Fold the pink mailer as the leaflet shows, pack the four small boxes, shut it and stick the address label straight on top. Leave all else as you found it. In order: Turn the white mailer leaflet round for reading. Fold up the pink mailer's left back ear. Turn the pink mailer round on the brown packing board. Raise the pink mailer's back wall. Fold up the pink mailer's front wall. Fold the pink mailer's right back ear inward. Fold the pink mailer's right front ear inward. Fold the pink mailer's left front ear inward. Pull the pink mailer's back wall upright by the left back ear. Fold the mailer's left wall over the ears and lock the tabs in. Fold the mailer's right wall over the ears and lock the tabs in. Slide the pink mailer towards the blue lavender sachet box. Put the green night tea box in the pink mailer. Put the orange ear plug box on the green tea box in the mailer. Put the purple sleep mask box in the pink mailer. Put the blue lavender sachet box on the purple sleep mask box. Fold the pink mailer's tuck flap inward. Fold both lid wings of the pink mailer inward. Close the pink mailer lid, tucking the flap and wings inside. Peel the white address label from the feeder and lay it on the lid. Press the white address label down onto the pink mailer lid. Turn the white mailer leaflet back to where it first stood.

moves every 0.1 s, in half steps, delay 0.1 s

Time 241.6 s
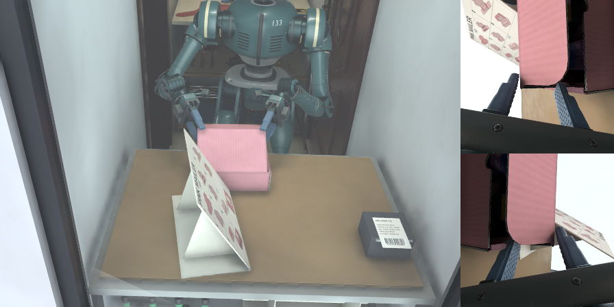C535 R484707572545541420526409468051e445720680 L536707573460541418524591534050e601728662

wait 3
R500502498 L500502498
hold
R500502498
hold
hold
R501504484498498500500 L499504486498498500500
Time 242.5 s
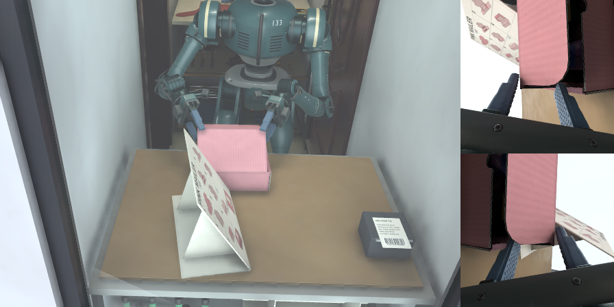C535 R484707572545541421526409467051e445720680 L536708573460541418524591534050e601728662

R502508469 L501508473
R502510461498498498500 L501512465496500501500
R503508463496498499500 L503512467496500499503
R499504476 L505514476493502493500
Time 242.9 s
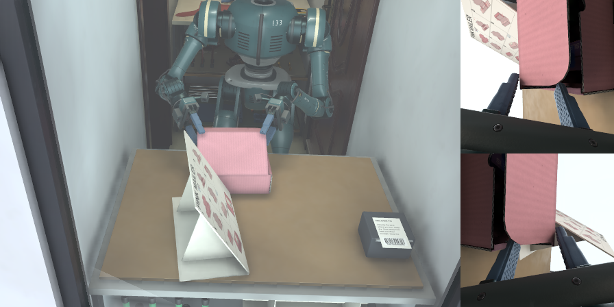C535 R484708567546540421526409469051e447719677 L536709569460539417523592532051e601728661

L510514488489506488500
L509516494
R502500500 L504514497
L498516502
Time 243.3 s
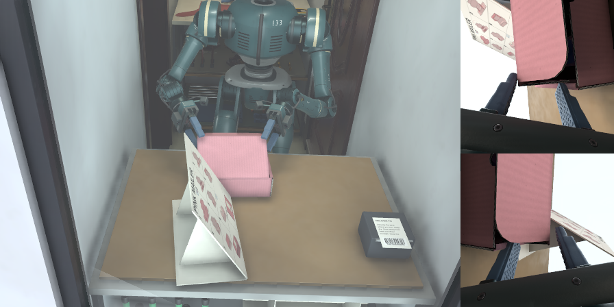C535 R484708564546539420526408470051e447718675 L538711566460537416529592527054e604727661

L498520502e495510513
L500518502
L500516500502500498503
L502514500502500498503
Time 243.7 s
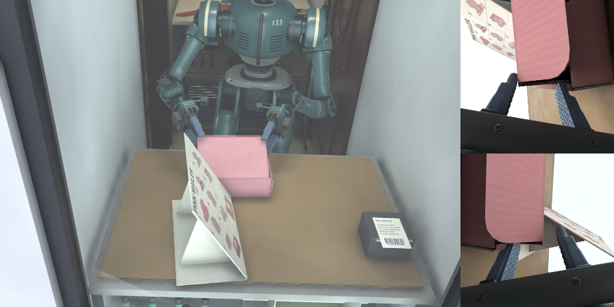C535 R484708564546539420526408470051e448718675 L538713566459536416529592526052e603728662

hold
hold
hold
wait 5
R465500501498504498509e492504512 L504514471504496497507
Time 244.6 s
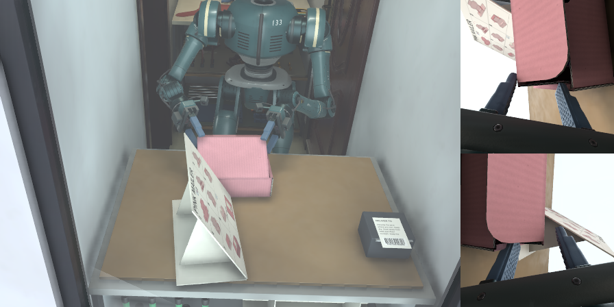C535 R484708564546539420526408470051e448718675 L537713566459535416529593525054e603729663

R434498507493512495500e481512528 L503512446504496497514
R439496521488520492500e487528548 L502514453505496497500
R468494533484528491500 L500516480505498497509
R486490542480532490500 L499514494
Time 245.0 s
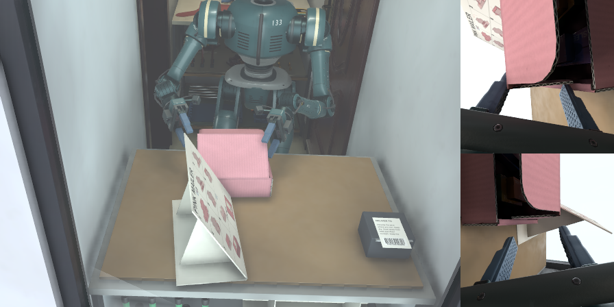C535 R474707567539532414520406473060e445721680 L538711559461535415528593525070e601726658

R488492541479532488500 L497518496
R488492541479532488500 L497516496
R492492540480532490500e578554551
R510494541482528491500e601550546
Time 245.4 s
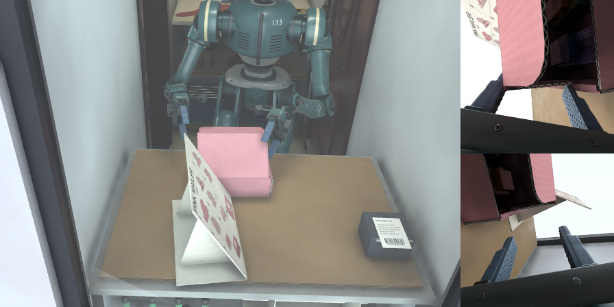C535 R472705577519516403507401485060e453732693 L538711558462535415529592526074e601725657

R536498535486524491500e616542539
R572504522491516494500e617528525
R598510508e611514512
R596510492e584502499
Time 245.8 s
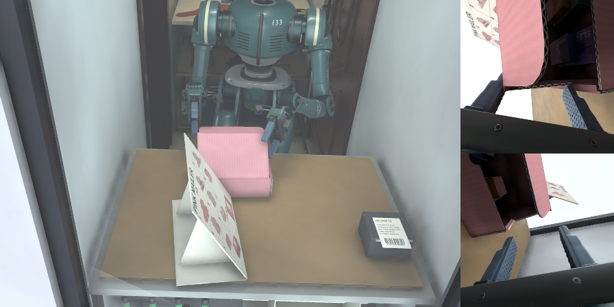C535 R481705583505506400500400494060e475741701 L538711558462536415529592526074e600725657

R575510478e546494486
R543506462 L498518500
R517500454
R504482462
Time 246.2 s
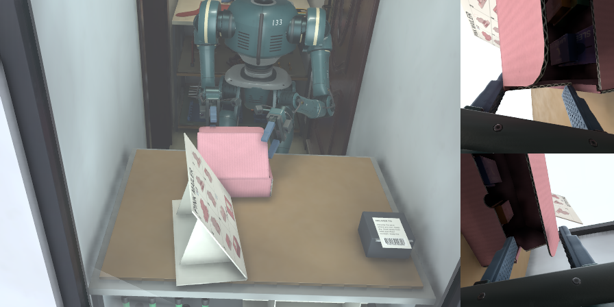C535 R495706578505506400500400494060e487740699 L538711558462536415529592526074e600725657

R501466477
R500464482
R502468479
R501472475
